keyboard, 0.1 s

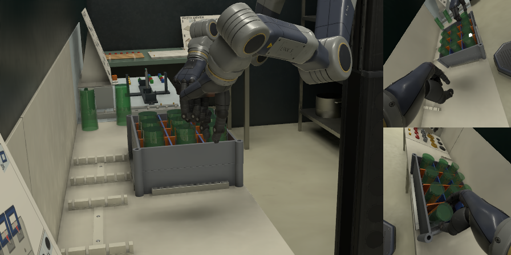R 3 340 1406, 7 100 -7, -51 -2 -86, 43, tips 15 17 124, 24 77 126, 6 72 125, -10 43 56, -22 42 51. L 28 283 945, 0 100 0, 57 0 -82, 5, tips 15 -32 124, 16 -61 125, 6 -43 74, -10 -40 66, -21 -39 60. Base. Camera 475, -1 27 96, 100 3 0

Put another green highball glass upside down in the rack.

R> z9 thumb 0 -4 0 index 0 3 0 middle 0 4 0 L> x1
